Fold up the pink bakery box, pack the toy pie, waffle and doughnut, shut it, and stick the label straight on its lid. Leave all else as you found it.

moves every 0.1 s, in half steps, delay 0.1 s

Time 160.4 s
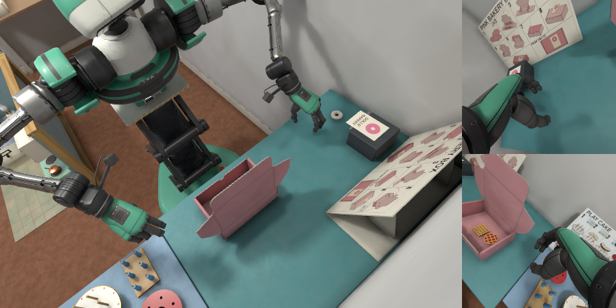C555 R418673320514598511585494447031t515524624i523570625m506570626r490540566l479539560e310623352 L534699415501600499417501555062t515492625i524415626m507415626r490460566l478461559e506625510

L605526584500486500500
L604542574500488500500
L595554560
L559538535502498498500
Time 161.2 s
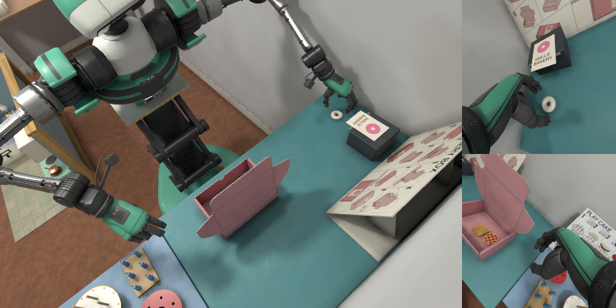C555 R418673320514598511585494447031t515524624i523570625m506570626r490540566l479539560e310623352 L564711438501600500411501545062t515492625i524415626m507415626r490460566l478461559e503627516

hold
hold
L498498498
hold
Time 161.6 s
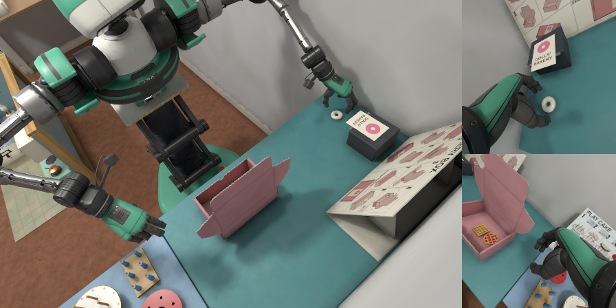C555 R418673320514598511585494447031t515524624i523570625m506570626r490540566l479539560e310623352 L564711437501600500411501545062t515492625i524415626m507415626r490460566l478461559e503627516

hold
hold
L502528500
L504552500
L502552500
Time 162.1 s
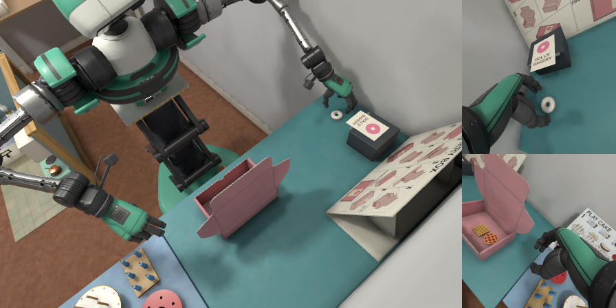C555 R418673320514598511585494447031t515524624i523570625m506570626r490540566l479539560e310623352 L564713437501600500411501545062t515492625i524415626m507415626r490460566l478461559e504627515

L502536500
L500518502
hold
Lt501499500
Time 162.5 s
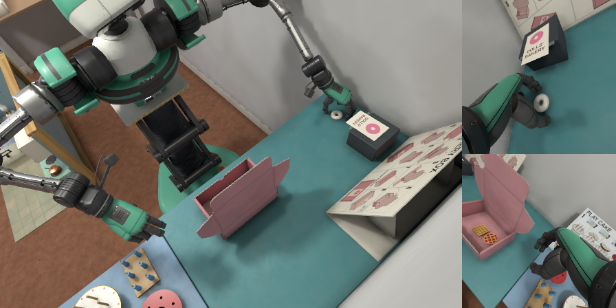C555 R418673320514598511585494447031t515524624i523570625m506570626r490540566l479539560e310623352 L565720437501600500411501545062t514492624i524415626m507415626r490460566l478461559e505628511

hold
Lt501497500i500502500m499503500
L500504502t501492500i500508500m499509500
L500502502t501488500i500512500m500512500
Lt501488500i500512500m500511500
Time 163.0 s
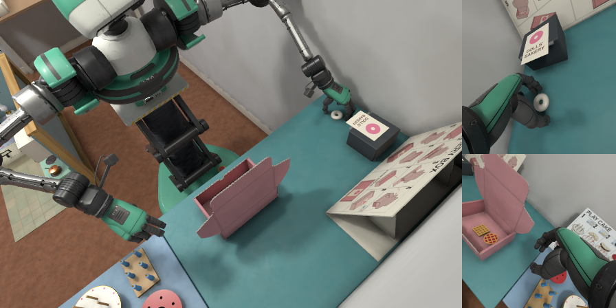C555 R418673320514598511585494447031t515524624i523570625m506570626r490540566l479539560e310623352 L564720437501600500411501545058t514491624i524418626m506418626r490460566l478461559e505628511

Lt501489500i500505500m500506500
Lt500498500
Lt501494499i500503499m500504499r500499498l501500499
Lt501493499i500505499m500504499r500500497l501499497
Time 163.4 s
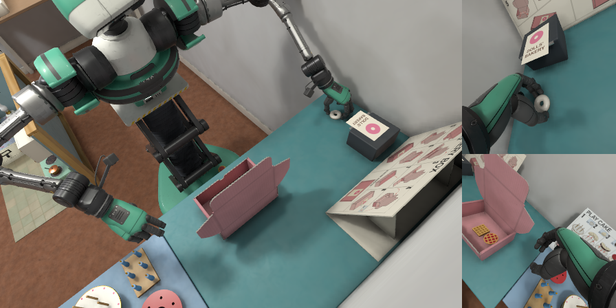C555 R418673320514598511585494447031t515524624i523570625m506570626r490540566l479539560e310623352 L564720437501600500411501545040t515482625i524428626m506428626r490460566l478461559e505628512

hold
Lt500493499m500504499r500500497l501500497
Lt500492499r500500497l500500498
Li499503500l500500498
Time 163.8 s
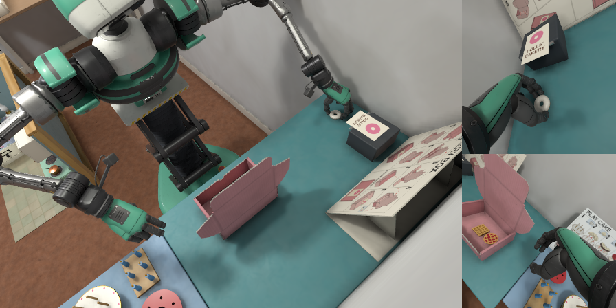C555 R418673320514598511585494447031t515524624i523570625m506570626r490540566l479539560e310623352 L564720437501600500411501545036t515482624i524430625m506431625r490460562l479460556e505628512

Lr500500497l500500498
Lr500499498l500499498
hold
hold
L473456486t500493499r500499499
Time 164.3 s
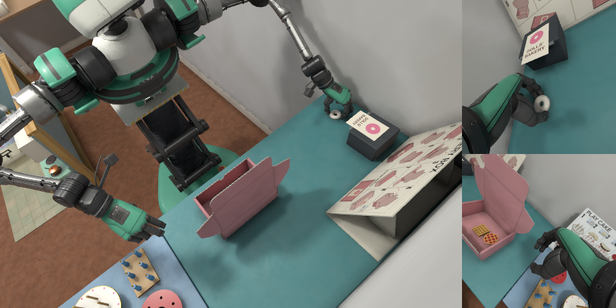C555 R418673320514598511585494447031t515524624i523570625m506570626r490540566l479539560e310623352 L564720437501600500411501545036t515482624i523431625m506431625r490459559l478459553e505628512

L443414469500502500500t500494499
L419410446500508500500t500495500i500502500m500502500r500499500
L406434430500514500500r500500501l500500501
L403454418500518500500r500500502
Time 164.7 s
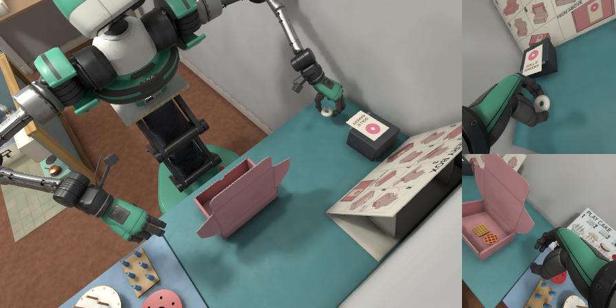C555 R418673320514598511585494447031t515524624i523570625m506570626r490540566l479539560e310623352 L552706429501600500412501548036t515482624i523430626m506430626r490458558l478459553e503627516

L400468412500520500500i500502499
L400474412500520502500t500496499l501501501e524494450
L400474412500520502500t500497499m500502499r500500502l501501502e527486436
L400474412500520500500r500501502e526486428
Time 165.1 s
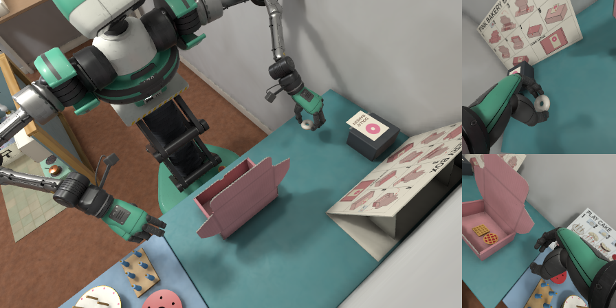C555 R418673320514598511585494447031t515524624i523570625m506570626r490540566l479539560e310623352 L531699410501600499420501560036t515482625i524430625m506430626r490458560l479460554e506626509

L398478412500522500500t500496500
L398482412500528502500
L398488412500532502500
L398492412500536500500e508494407
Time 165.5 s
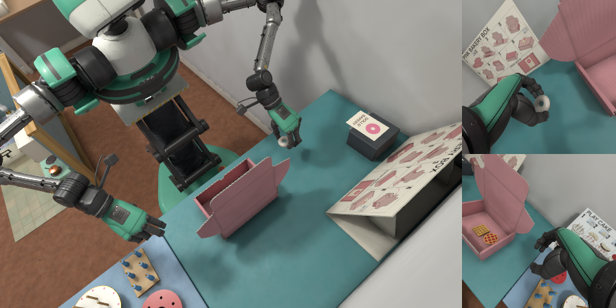C555 R418673320514598511585494447031t515524624i523570625m506570626r490540566l479539560e310623352 L509695391501600500433501574037t515482625i524431625m506430625r490459562l479460556e512624492

L398494412498540500500e502490407
L398496412498540502500
L403508416498538502500
L422546432498530500500
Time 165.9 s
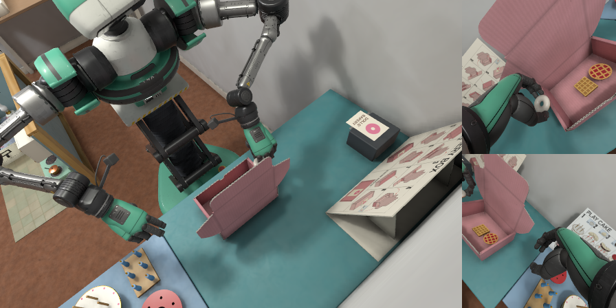C555 R418673320514598511585494447031t515524624i523570625m506570626r490540566l479539560e310623352 L487694371500600499456501590037t515482625i524431625m506430625r490459562l479460556e512623472

L448578454498522500500e483536435
L474562478
L494522495498504500500
L502502502
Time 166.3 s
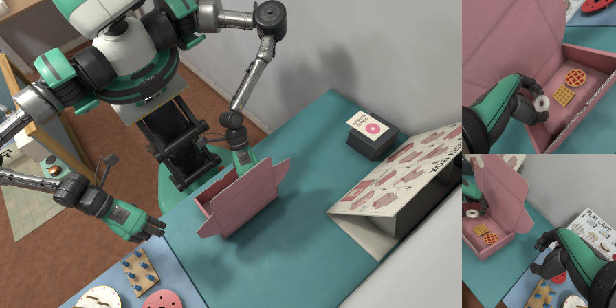C555 R418673319514598511585494447031t515524624i523570625m506570626r490540566l479539560e310623352 L478706363500600499469501595037t515482625i524430625m506430625r490459562l479460556e509628458

hold
hold
hold
hold
L502500502
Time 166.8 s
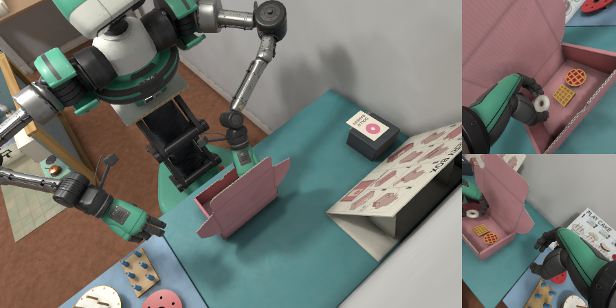C555 R418673320514598511585494447031t515524624i523570625m506570626r490540566l479539560e310623352 L478706363500600499469501595037t515482625i524430625m506430625r490459562l479460556e509629458

hold
hold
hold
L500532500
L500562500
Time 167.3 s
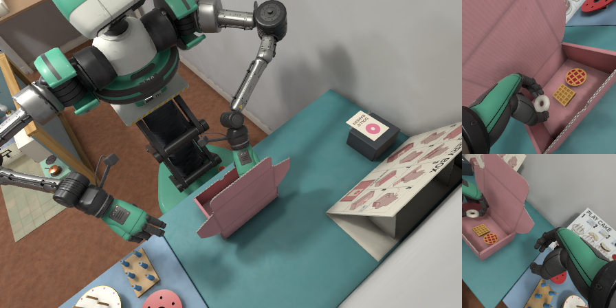C555 R418673320514598511585494447031t515524624i523570625m506570626r490540566l479539560e310623352 L478706363500600499469501595037t515482625i524430625m506430625r490459562l479460556e509629458

L498566502
L500548500
L500528500
L498512502
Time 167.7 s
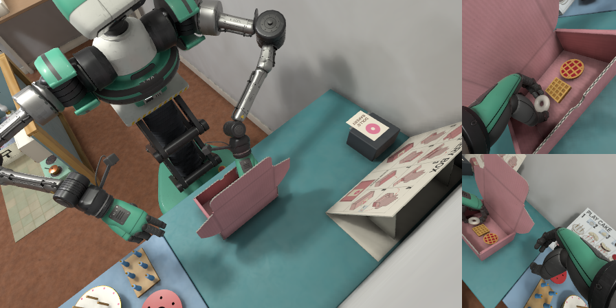C555 R418673320514598511585494447031t515524624i523570625m506570626r490540566l479539560e310623352 L478718363500600499469501595037t515482625i524430625m506430625r490459562l479460556e508636456

Le498496494
L500502500t502496499
hold
hold
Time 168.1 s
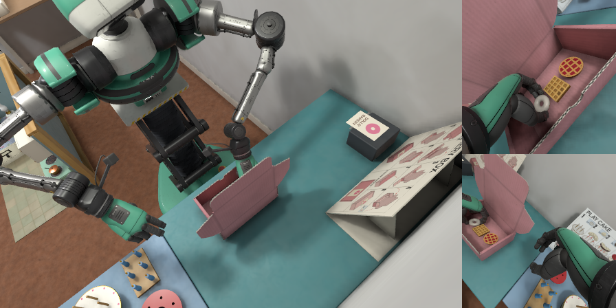C555 R418673320514598511585494447031t515524624i523570625m506570626r490540566l479539560e310623352 L478719363500600499469501595037t514482625i524430625m506430625r490459562l479460556e508636456

R525456506492500495500 Lt501497500i500501500
R551414512481502488500 Lt500499500m500501500
R565402515477502484500 Lt500501500i500499500m500499500
R572410516479502484500 Lm500498500
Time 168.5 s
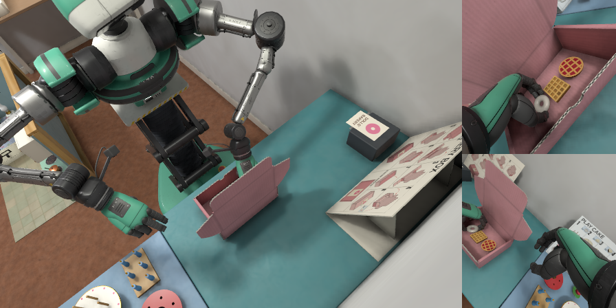C555 R423664320518598504584487447031t515524624i523570625m506570626r490540566l479539560e311622351 L478720363500600499469501595037t515482624i524430625m506430625r490459562l479460556e508636456

R586430521481502486500 Lt500503500i500498500m500498500
R600454526481502486500e575484464 Lt500504500i500497500m500497500
R611476529481502488500e589486463 Lt500507500i500493500m500493500r500500501l500500501
R615492529483502489500e602490468 Lt500513500i500488500m500488500r500500502l500500502
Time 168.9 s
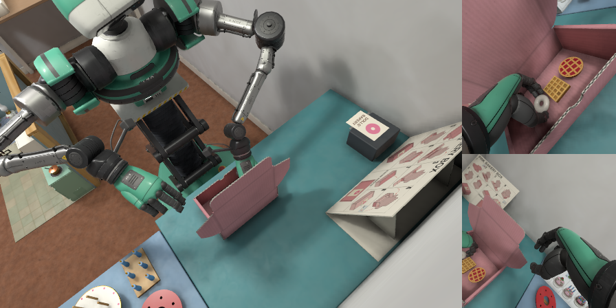C555 R442649324529595489581470449031t515524624i523570625m506570626r490540566l479539560e323618344 L478720363500600499469501595040t514483624i524428625m506428625r490459562l479460556e508636456

R615500529485502489500e604502473 Lt501513500
R607498529487502487500e603500483 Lt501513500r500500502l500500502
R566506519491502493500e563508491 L498508502t500501500r500500502
R525498506 L500512502t500497500
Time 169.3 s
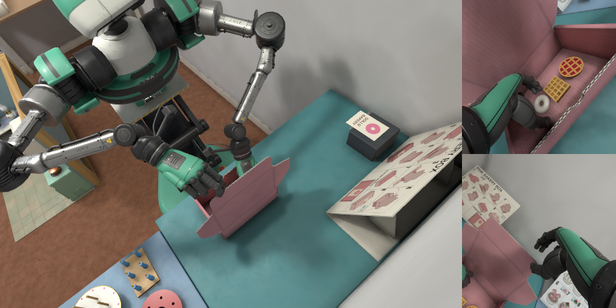C555 R466648331536591479577458452031t515524624i523570625m506570626r490540566l479539560e345617339 L478720363500600499469501595064t515495624i524417625m506416625r490459564l479460558e508636456

L500514502l500501501
L500518502t500493501i500502500m500501500
Lt501487500i499504500m500505499r500500498l500500499
Lt501481500i499507500m500507499r500500497l501500497
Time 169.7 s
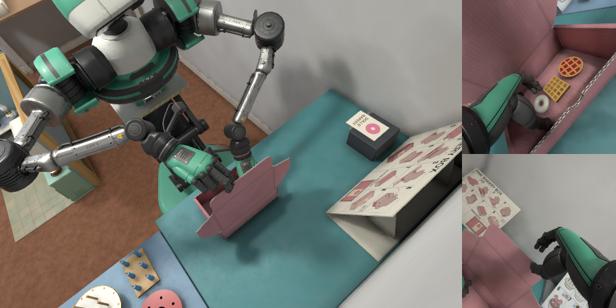C555 R469647332538590477576456453031t515524624i523570625m506570626r490540566l479539560e348618338 L478720363500600499469501595066t515497624i524416625m506416625r490459565l478461559e507636455

Lt501480499m500507499
L502518502t501482500i500505500m500502500r500500497l501499497
Lt501486500i500502500m500498501r500500497
Lt501489500i500501500m500497501l500499498
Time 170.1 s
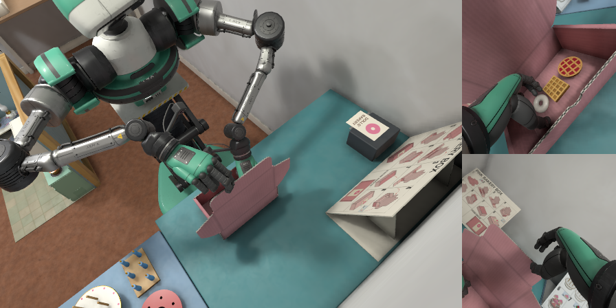C555 R469648332537590477576456453031t515524624i523570625m506570626r490540566l479539560e348618338 L478720363500600499470501595058t514494624i523419625m506423624r490460562l479461556e508636455

R503502494 Lt501491500i500499500m500497500r500500497l500500498
R505502492 Lt501493500m500496500r499499498l500499498
Lt501494500i500498500r499499500l500499500
Lr500499502l500500502
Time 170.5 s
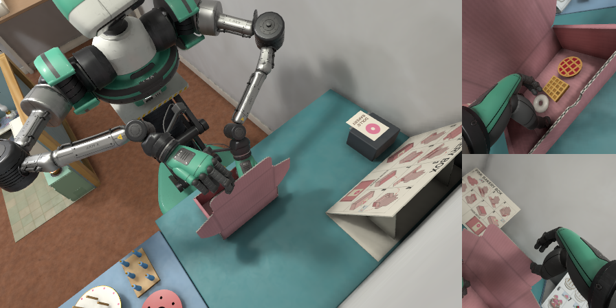C555 R469648331537590477576456453031t515524624i523570625m506570626r490540566l479539560e349618338 L478720363500600499470500595060t514494624i523419625m506419625r490459559l479460553e508636455

Lt501494500r500500503
Lt501495501m500498501l500501502
R502506496t500502500i500499500m500496499 Li500497500r500501502l500501502
R500526498500500498500t500504500i500496500m500494499 Lr500501502
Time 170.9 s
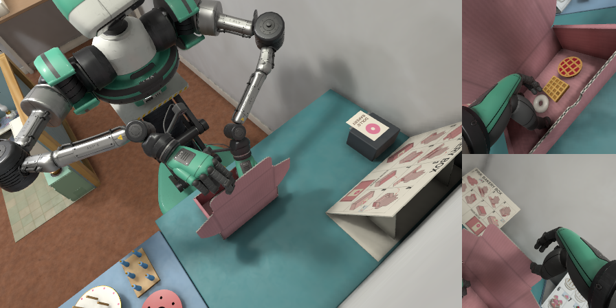C555 R470648331537590477576456453031t515524624i523570625m506570626r490540566l479539560e349618338 L478720363500600499470501595061t514494624i523420625m506418625r490459561l478460555e508636455

R500546500498500496500 Ll501500502
R500548500t500503500i500496500m500496500 Lr500500502
R500538500498502496500t500503500i500496500m500496500 Lt501493500m500498500r500500501
R500520500498502496500t500503500m500496500 Lt501492500i500501500m500499500r500500499l500500499
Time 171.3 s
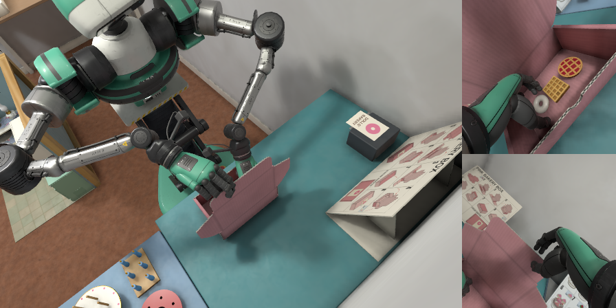C555 R469655331539589476576454453023t515527624i523566625m506564625r490540566l479539560e348622338 L478720363500600500470500595062t514495624i523417625m506419625r490460564l479460558e507636455

R502508498498500496500t500503500i500496500m500496500 Lt501491500r500499498l500500498
R502502496498500496500t500503500i500496500m500496500
R502502498498500496500t500503500i500496500m500496500 Lt501493500
Rt500504500i500496500m500496500
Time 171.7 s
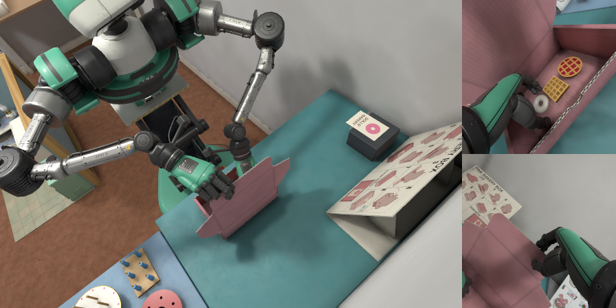C555 R469657331542587474574451454015t515531624i523561625m506559625r490540566l479539560e347625338 L478720363500600500470500595062t514495624i523417625m506418625r490459562l479460556e507636455

R502502498i500496500m500496500 Lt501494500i501500500
Rt500504500i500496500m500496500 Lt501494501m500498501r500500501l500500501
Rt500499500i500501500m500496500
Rt500501500i500499500m500501500 Lt501495501
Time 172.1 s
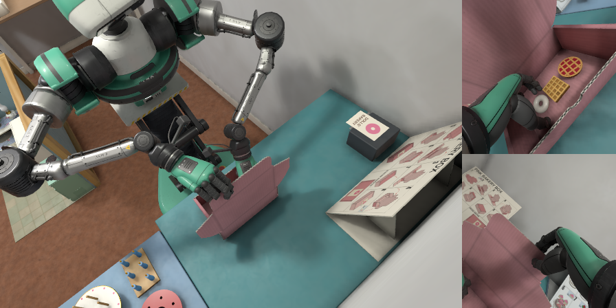C555 R469657331543587474573450454007t515534624i524558626m506554625r490540566l479539560e347625338 L478720363500600499470501595062t514495624i524417625m506418625r490459562l479460556e507636455

Rt501511497i499494498m500497498r500500498l500500498 Lr500501501
Rt502521492i498489496m499492495r500500497 Lt501495500l501500501
R502502500t503527488i497486494m499489493l501500497 Lt501494500i499500500
Rt502524489m499492495r500500497l501501497 Lt501493500m500499500
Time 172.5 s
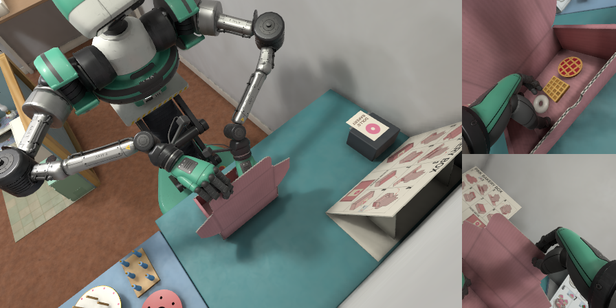C555 R469658331542587474573450454002t516537624i523557625m506551623r490540565l479539559e347625338 L478720363500600500470500595062t514495624i524417625m506418625r490460564l479460557e507636455

Rt502524490i498486495m499492496r500500497 Lr500500499l500500499
Rt502523490r500500497l500500498 Lt501494500m500498500
Rr500500497l500500498 Lt501494501
Rl500500498 Lt501495501
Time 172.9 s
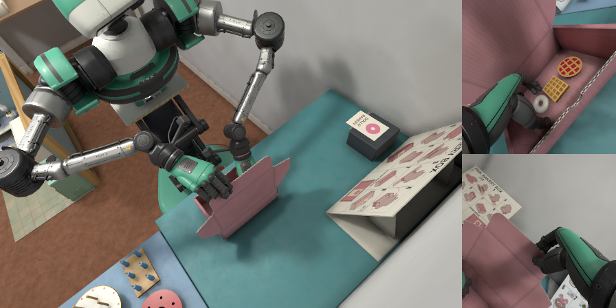C555 R469658332542587474573450454000t516538623i524555625m505549623r490540561l479540556e347625338 L478720363500600499470500595062t514495624i523417625m506418624r490460563l479460557e507636455

Rr500501497l500501498 Lr500500501l500500501
R500502500495500492500 Lt501493500
R493506509486500481500t501524489l500501498e480524504 Lt501490500i500502500m500501500r500499500l501500500
R485508515477500468500i497487494r499501498e466542507 Lt501489500i500503500m500502500r500499498l500500498
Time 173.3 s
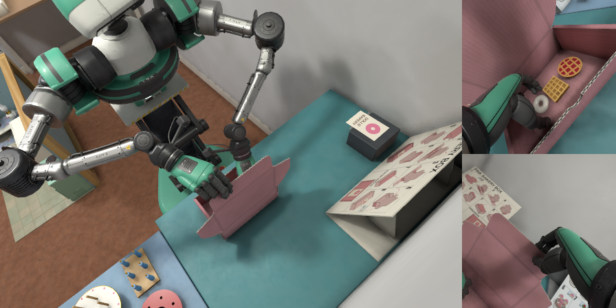C555 R469658332544586473572448454000t516538623i524555625m505549623r491541558l479540553e346626338 L478720363499600500470500595063t514495624i523417625m506417624r490460564l479460558e507636455

R478512522472498458500 Lr500500497
R476514526470498454500 Lt501491500i500501500m500501500r499500497l500500498
R476518526470500452500t501523490r500502499l500501499 Lt501492500r499499498l500499498
R478520524470500450500e484568521 Lt501493501m500499501l500499499
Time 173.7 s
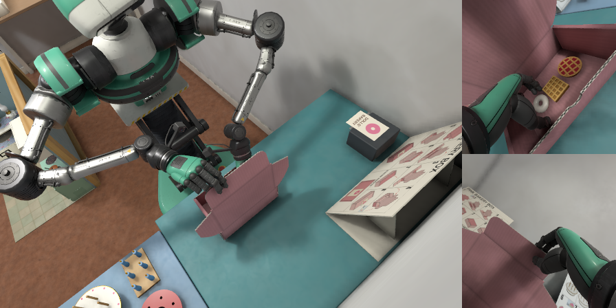C555 R465658337565564459555424466000t516539623i524557625m505550623r490541556l478541552e339637341 L478720363500600499470500595061t514494624i523418625m506418624r490460561l478460556e507636455

R480524522468500448500e498562520 Lt501494501i500500501r500500501l501500501
R482528520470500454500 Lt501495501
R484532519477498462500t501522491i496484494m500490495 Li500499500m500498500r500501502l501501502
R485532517484498473500 Lr500500502
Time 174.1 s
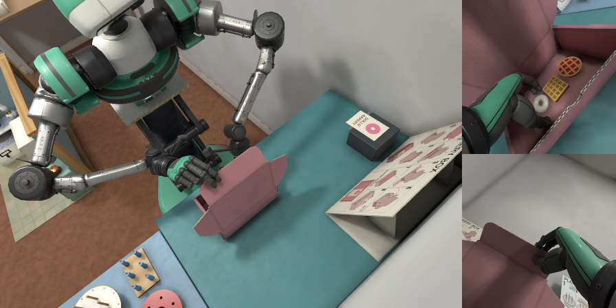C555 R461661342581529449525404485000t515539623i524557625m505551624r490543556l478542551e337651345 L478720363500600499470501595061t514494624i523418626m506418625r490459561l479460556e507636455

R489534513t502520491i497484493m501489493 Ll500500502
R492534505500500500500m503487492 Lt501494500m501500500l500500501
R496538500507500509500 Lt501491500i500502500m500501500r500500499l500500499
R500534498509500511500 Lt501490500m500502500r500500498l500500498
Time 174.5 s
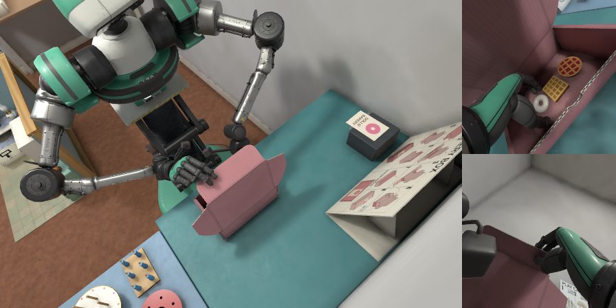C555 R458665346584516448513401492000t514541622i524555625m503552624r490543556l478542551e338656347 L478720363500600500469500595062t514494624i523417625m506417625r490459563l479460557e507636455

Lt501491500r500500497
R501514494502500506500i497489495 Lt501493500i500501500m500501500r500499498l500499498
Lt501494500
Li500499500m500499500r500500501l501500500
